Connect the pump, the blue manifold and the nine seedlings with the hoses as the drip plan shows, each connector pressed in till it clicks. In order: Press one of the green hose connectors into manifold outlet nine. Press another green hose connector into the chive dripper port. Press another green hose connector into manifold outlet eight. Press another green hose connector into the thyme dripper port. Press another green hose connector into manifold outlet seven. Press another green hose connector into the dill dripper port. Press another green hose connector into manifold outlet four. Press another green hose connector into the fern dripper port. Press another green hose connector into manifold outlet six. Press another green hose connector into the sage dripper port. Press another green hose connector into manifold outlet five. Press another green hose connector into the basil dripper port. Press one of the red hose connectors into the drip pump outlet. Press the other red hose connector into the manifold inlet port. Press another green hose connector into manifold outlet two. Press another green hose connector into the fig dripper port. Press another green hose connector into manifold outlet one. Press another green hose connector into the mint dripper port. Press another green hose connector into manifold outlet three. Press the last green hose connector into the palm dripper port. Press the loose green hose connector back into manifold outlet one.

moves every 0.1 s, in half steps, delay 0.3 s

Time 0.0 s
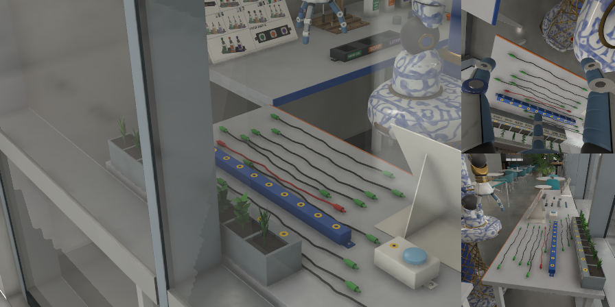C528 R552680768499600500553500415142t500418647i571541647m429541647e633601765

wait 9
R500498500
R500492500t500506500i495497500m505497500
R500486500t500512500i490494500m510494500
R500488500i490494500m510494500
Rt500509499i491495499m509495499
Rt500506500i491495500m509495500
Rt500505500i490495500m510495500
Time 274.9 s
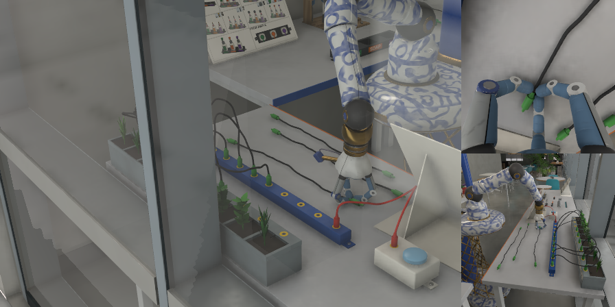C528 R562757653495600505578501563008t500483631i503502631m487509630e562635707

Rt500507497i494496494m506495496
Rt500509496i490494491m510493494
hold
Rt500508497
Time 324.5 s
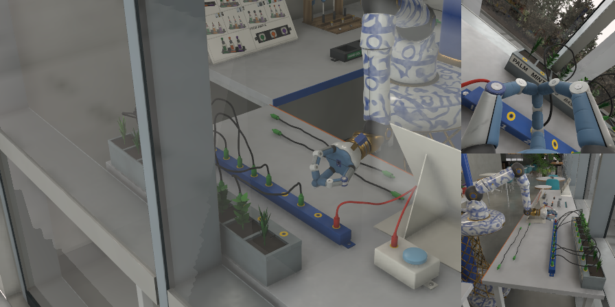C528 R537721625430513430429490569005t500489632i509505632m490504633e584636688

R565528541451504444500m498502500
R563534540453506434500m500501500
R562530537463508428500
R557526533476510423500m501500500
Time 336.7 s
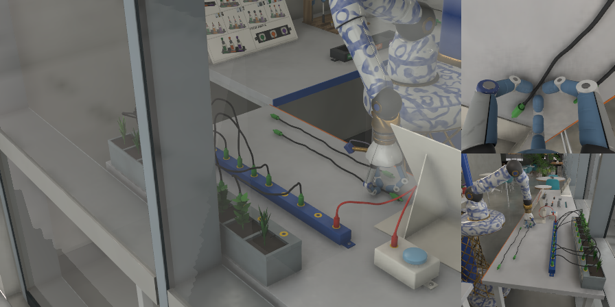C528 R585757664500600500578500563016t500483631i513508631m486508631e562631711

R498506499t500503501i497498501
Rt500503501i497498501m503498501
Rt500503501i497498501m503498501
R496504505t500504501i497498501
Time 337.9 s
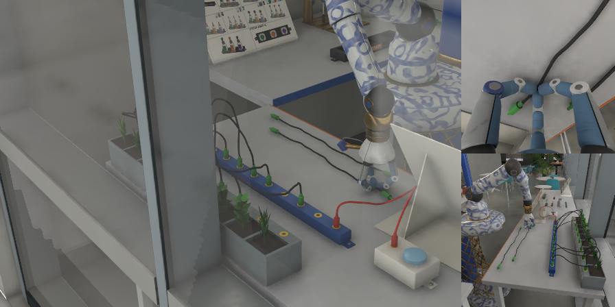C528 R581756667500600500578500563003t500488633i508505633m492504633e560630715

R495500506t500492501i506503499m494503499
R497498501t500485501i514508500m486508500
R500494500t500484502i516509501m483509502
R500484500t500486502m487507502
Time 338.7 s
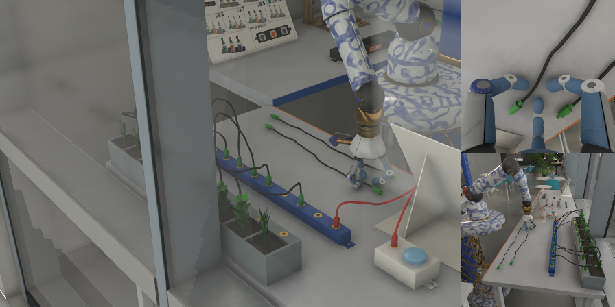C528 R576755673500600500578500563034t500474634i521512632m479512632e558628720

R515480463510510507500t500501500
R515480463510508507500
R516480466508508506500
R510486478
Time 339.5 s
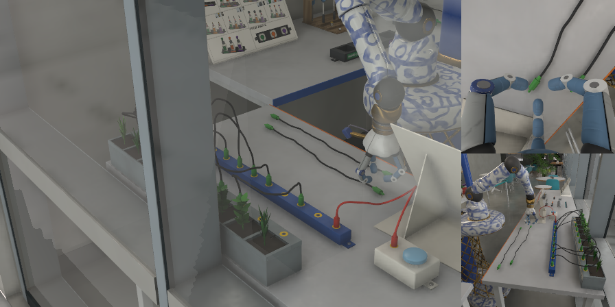C528 R581746662494599509583500555036t500474633i522513633m477513633e565626711

hold
hold
hold
R500522515502510501500i499499500m501500500
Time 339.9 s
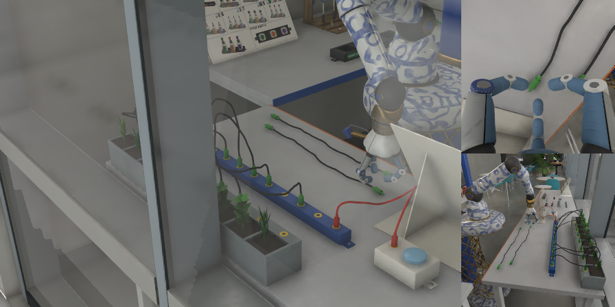C528 R581746662493599510583500555036t500474633i522513633m477513633e566626711

R501544527505518504500t500503498i496497498m504498498
R502550521505514504500t500502500i498499500m502499500
R501538507502506501500t500502499i498499499m502499499
R499528502t500504498i495497497m505497497
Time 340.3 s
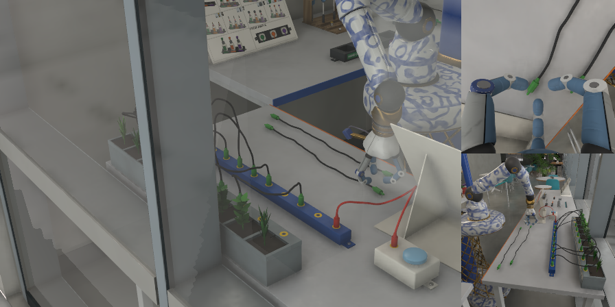C528 R580747663493599511585500553035t500474633i522513633m477513633e566627710

R498520499t500503501i497498501m503498501
Rt500503501i497498501
R497506501t500502502i498499502m500500504
R496508500t500502501i496498500m500499503
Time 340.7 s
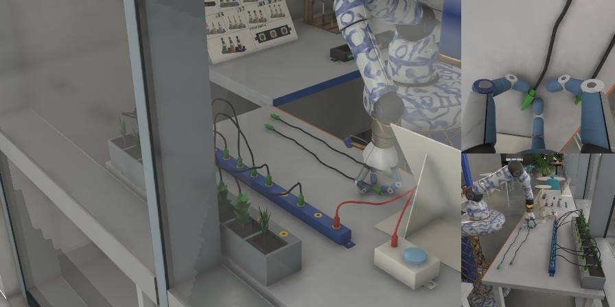C528 R581756666493599513588500547026t500478631i518510631m482511629e565632706

R496508500t500503501i496498500m500499503
R496508500t500503501i496498500m500498503
Rt500503501i496498500m500498503
R497508501t500503501i496498500m500498503
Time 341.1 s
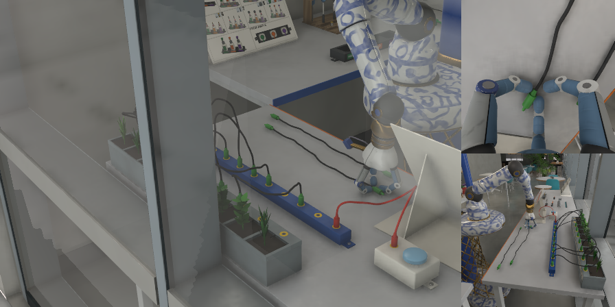C528 R580757666493599513588500547018t500482631i515509632m486509629e565632706

R497508501t500498501i496497500m496501503
R496508500502500501500i496497500
Ri496497500
Ri496498500
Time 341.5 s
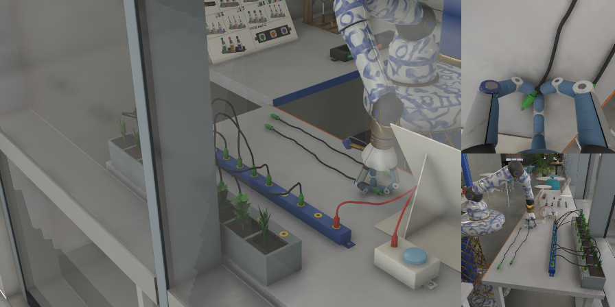C528 R580757665493599513588500547012t500485631i511507632m488508630e565632706

Ri496498501
Ri497498501
Ri497498501
Ri497498501
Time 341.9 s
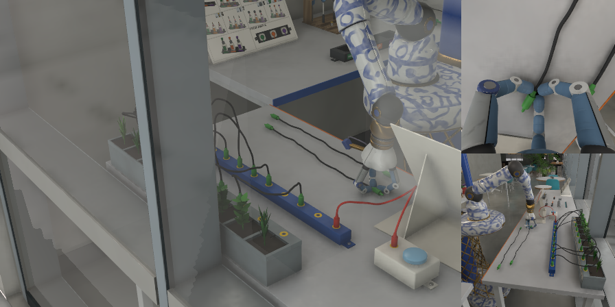C528 R580757665493599513588500548010t500484631i506504632m488509629e565632706

Ri497498501
Ri497498501
Rt500503500i497498498m500498501
Rt500506497i493496494m505496498
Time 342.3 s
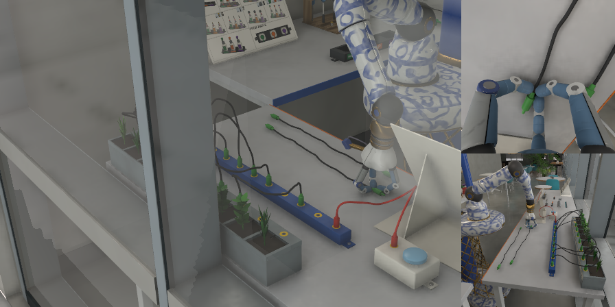C528 R580757665493599513588500548008t500483631i503502632m487509629e565632706

Rt500509495i490494490m509493495
hold
Rt500508497i490493492
hold
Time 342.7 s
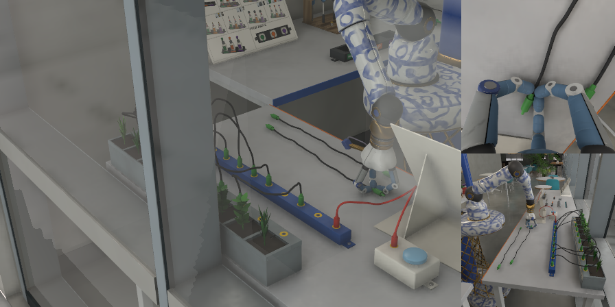C528 R579757665493599513588500547004t500485631i501502631m489507629e565632706

hold
Rt500508496
hold
hold
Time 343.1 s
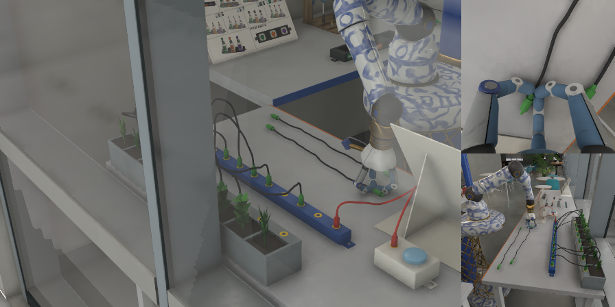C528 R579757665493599513588500547003t500485630i501502630m490507629e565632706

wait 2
R499502502
R499498502m506495496
R499494502t500508496i489493491m507495496
R500488500t500507497i491494493m505496497
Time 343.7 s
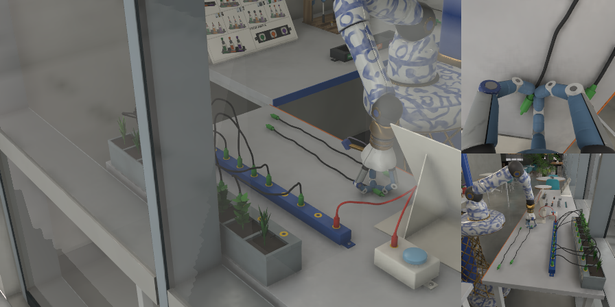C528 R579757665493599513588500547003t500486631i501502631m490507629e565632706

R500480500t500505499i494495496m502498499
R500474500t500504498i495496496m501498499
R496464498500498500500t500504498i494495496
R493456492501490498500t500505498m502498499
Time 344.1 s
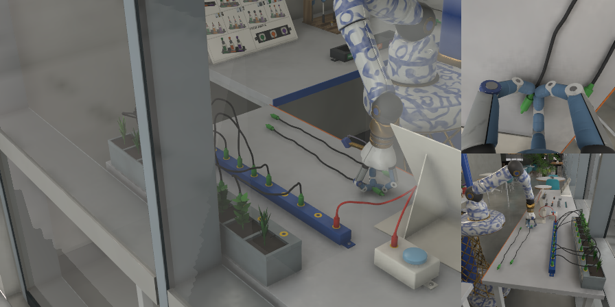C528 R579755665493599513588500547003t500486631i501502632m490507630e565632707

R479444479502464496500e488484530
R467434467500438496500e482488534
R460438462495422502500t500506496i492494493m504497497
R460446462489416510500t500507496i491493492m506496496
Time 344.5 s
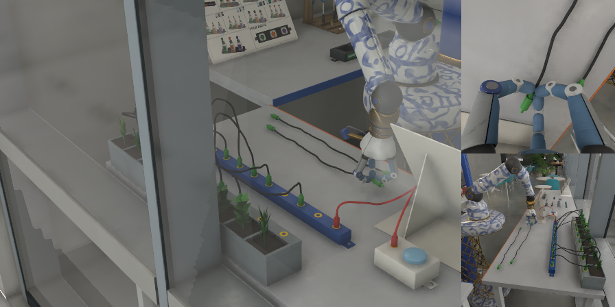C528 R578748665492599513587500550003t500486632i501502633m490507630e566627710

R460452462481418522500t500508495i490492491m507495495
R458454463477422531500t500509495i489492490m508495495
R459456461478426538500t500510494i488491489m509494494
R458458458480428544500i487491488m509494493e527462519
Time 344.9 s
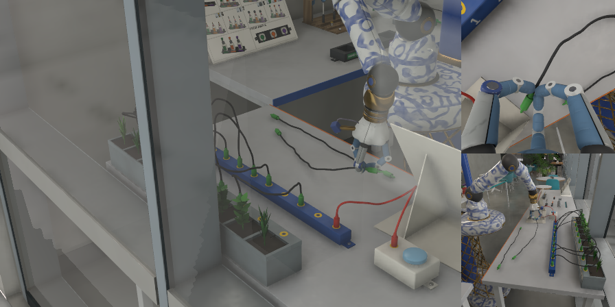C528 R570735656484599502545506589003t500486633i501502633m490506631e564623717

R458458458484430550500m510494493e525472512
R457458460487434556500t500510493e520480505
R458458458491438562500e513492495
R456458458493442567500i487491488
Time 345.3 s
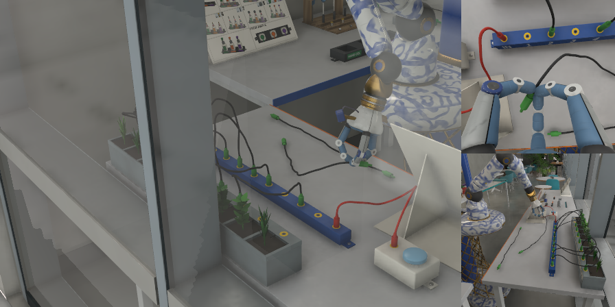C528 R560725647463589474489524596002t500487633i501502633m490506631e569615722

R454456457493450572500
R453452454487460576500t500511493
R447440447473474578500
R446440444461486570500
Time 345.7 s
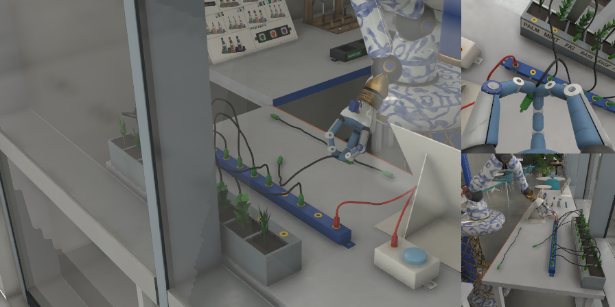C528 R550716638445566450441511580002t500487633i500502633m490506631e572612721

R459498455465492548500m510494492
R476570471478496525500
R486620487489500510500
R495632496
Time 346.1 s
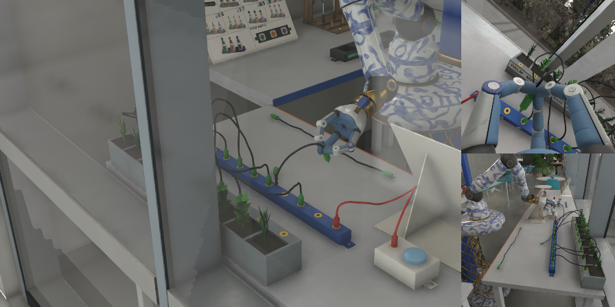C528 R539703627431524432429490569001t500487633i500502633m490506631e569619715

R500608500
R502572501
R501536503
Rt500508495i491493492m507496495
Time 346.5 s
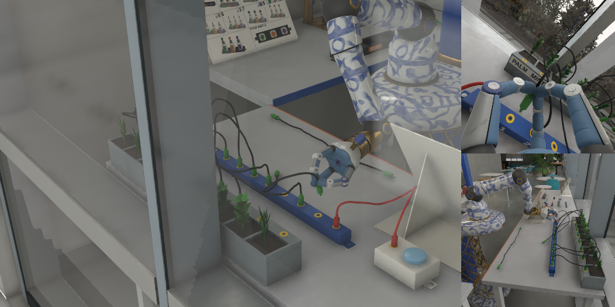C528 R536726624430514430429489570001t500487633i500502633m490506631e561643703

Rt500505497i494495495m504498498
hold
hold
hold
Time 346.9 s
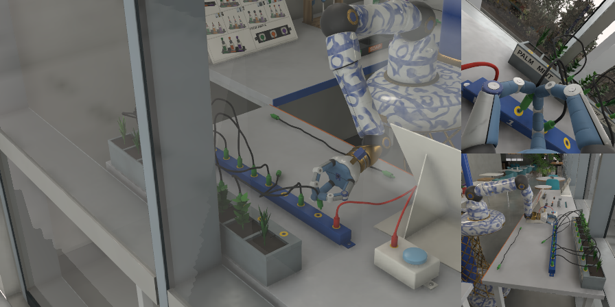C528 R536733624430514430429490570002t500487633i500502633m490506631e560652700

R500500500
hold
R501504498500500504500
R503510495504500511500
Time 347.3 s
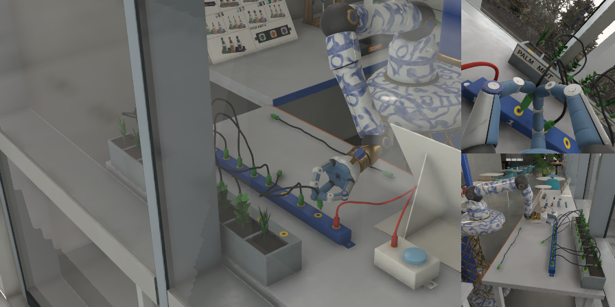C528 R536733624430514430429490570002t500487633i500502633m490506632e560652700

R502514492505502513500
R498514495
R493512497
R489512499
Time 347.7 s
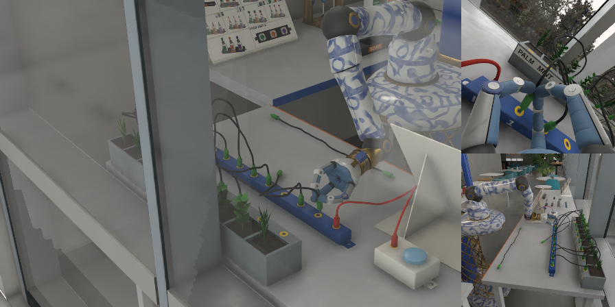C528 R537734623429512431430485570002t500487633i500502633m490506632e561654699

R489512499
R494512499
R497510501498500499500t500506496i493494494m505497497
R499508506495500496500t500507495i492493492m506496495
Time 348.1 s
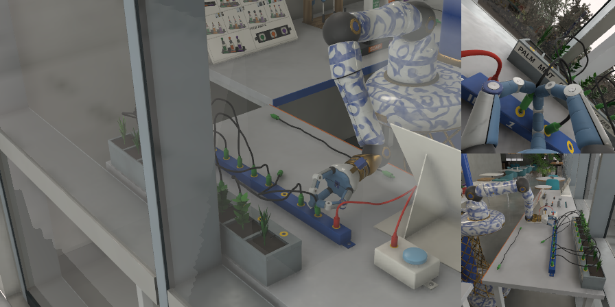C528 R535737623428511431431483570002t500487633i500502633m490506632e561657697

R504508511493498492500t500509494i491492491m507495494
R510508516490498489500i489492490m508494493
R514508517487500490500t500510494i488491489m509494493
R509508513490500493500t500511493i487491488m510493492
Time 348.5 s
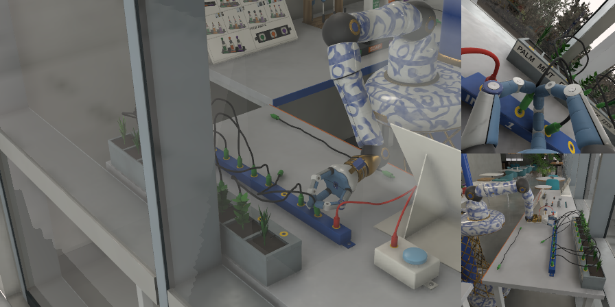C528 R534737623428511431431486571002t500487633i500502633m491507632e561658697

R507508508495500496500
hold
hold
hold
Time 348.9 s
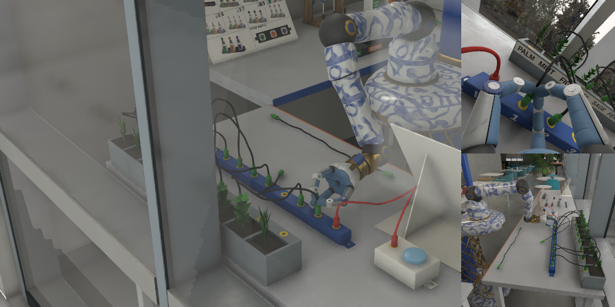C528 R536738626429510430430494571002t500487633i500502633m490506632e559659699

R500504500521496516500
R501504498540492534500m511493492
R504506495549492542500
R504506495547492541500
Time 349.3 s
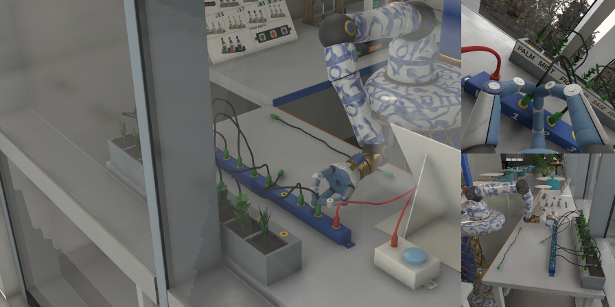C528 R537738626429510431430494571001t500487633i500502633m490506632e559659699

R501506498532496526500t500511492
R500506500515498511500
hold
hold
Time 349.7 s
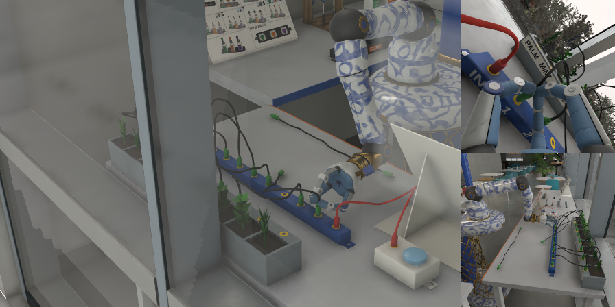C528 R537738625430512430433457560001t500488633i500502633m490506632e565654694

hold
hold
hold
hold
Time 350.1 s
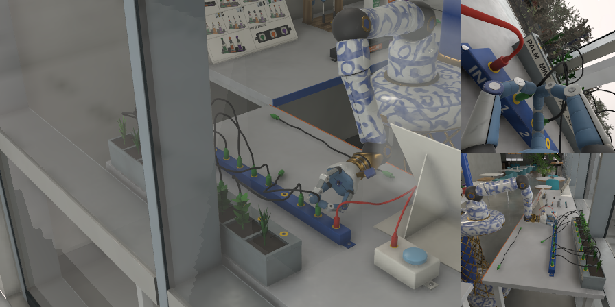C528 R537738625430513430435450557001t500488633i500503633m490506632e566653693

hold
R502504505t500513491i485489484m514492488
R504504506t500518485i479485474m521488480
R502508505t500521483i476484470m523486476
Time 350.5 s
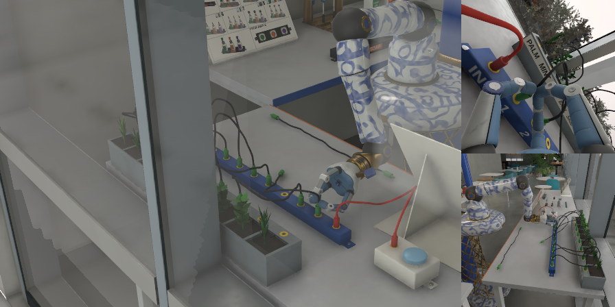C528 R537738625430513430435450557001t500488633i500503633m490506632e566653693

R501512503t500518485i479485474m521488480
R501518503t500516488i481486479m518490484
R501522503t500513490i484488483m515491487
R499524502t500510492i487489487m512493490
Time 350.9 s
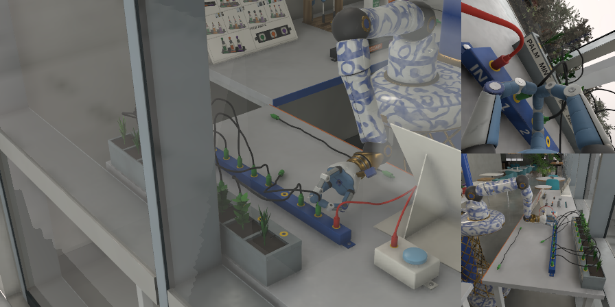C528 R538738626430513430435450557001t500489633i500503633m490505632e566653693

R497518501t500508494i490491490m509494493
R501518503t500505497i493492494m506496496
Rt500504498i495493496m504497498
Rm504497497
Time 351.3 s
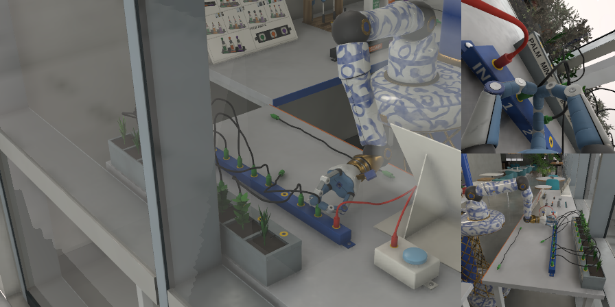C528 R538739626430512430435450557001t500489633i500504633m490506632e566655693

hold
Rt500504497
hold
hold
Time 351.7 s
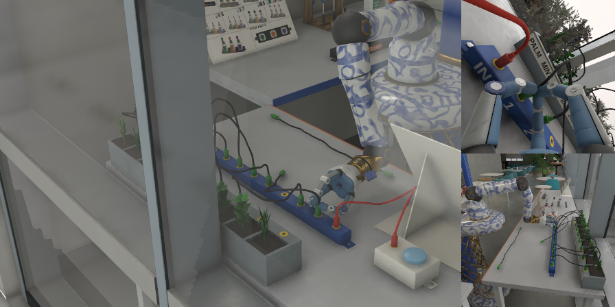C528 R538740626430512430435450557003t500489633i501506635m489506633e566656693

hold
R498506504i493493494
R498498504t500503497i495494495m504498497
R499492502t500499498i503499497m500500498
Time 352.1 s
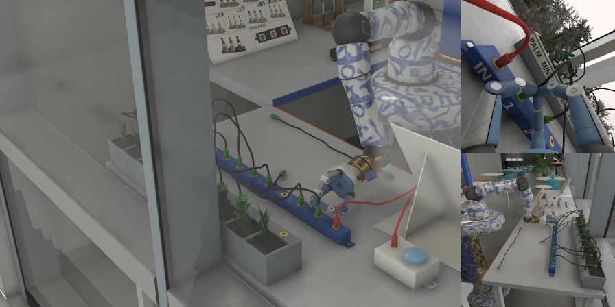C528 R538740626430512430435450557003t500489633i501506635m489506633e566656693

R499490502t500491500i515505498m493505500
Rt500486500i521509498m489507500
Rt500485501i523508500m490507501
Rt500493499i519507499
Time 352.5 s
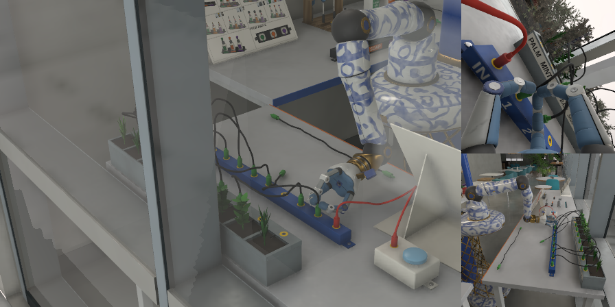C528 R538739626430513430434450557005t500487633i502506633m489506632e566654693

Ri509503500
Ri500500501
hold
Rt500501500i496498501
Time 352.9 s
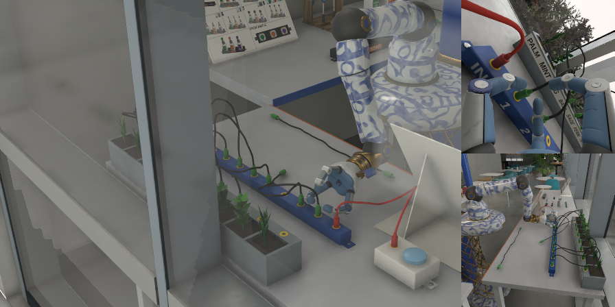C528 R538738626430513430434450557038t500473633i525514631m479513633e566653693

hold
hold
hold
R502498501i499500500
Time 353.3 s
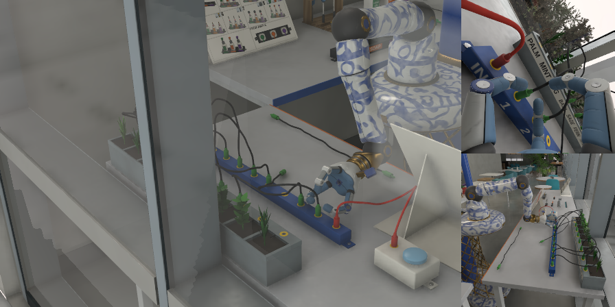C528 R538738626430513430434450557036t500474633i524513633m478513633e566653693

R509496509
R519492520
R533488533
R544486542
R553486553
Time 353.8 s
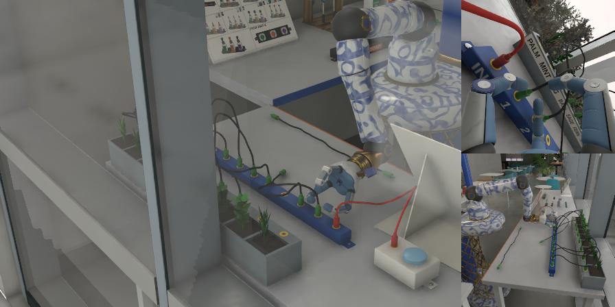C528 R538738627430513430434450557035t500475633i523513633m478513633e566653693

R551482561503502497500
R517464574524506482500
R476448586544508467500
R448446604556510455500
